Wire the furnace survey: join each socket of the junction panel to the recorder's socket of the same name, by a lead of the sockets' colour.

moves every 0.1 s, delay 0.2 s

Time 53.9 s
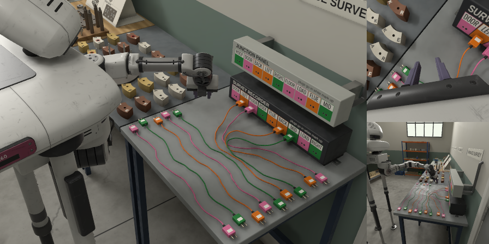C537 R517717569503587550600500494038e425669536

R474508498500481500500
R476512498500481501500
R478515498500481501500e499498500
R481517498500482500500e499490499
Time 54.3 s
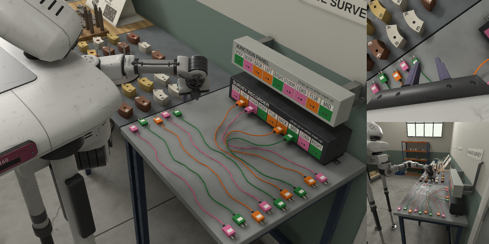C537 R504721568488587548597499526038e421671536

R484516498500483500500e502495500
R490514499500487500500e505501501
R495509500500492500500e505497501
R498506499e502496500
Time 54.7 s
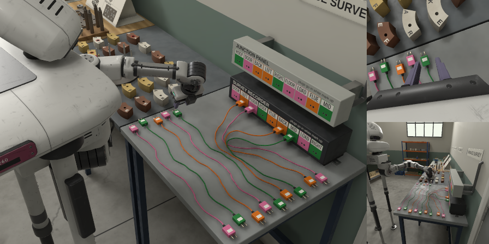C537 R497727567476587544588500547038e421669536

R500502499500499500500
hold
hold
hold
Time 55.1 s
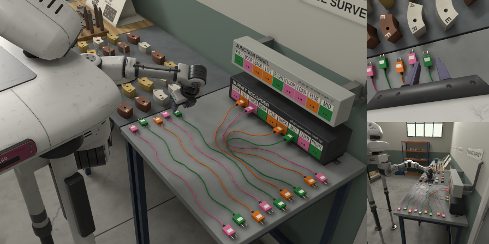C537 R495730567473587542584500554038e422668536

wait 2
R498507502
R497514504500499500500
R498517503
R499516502
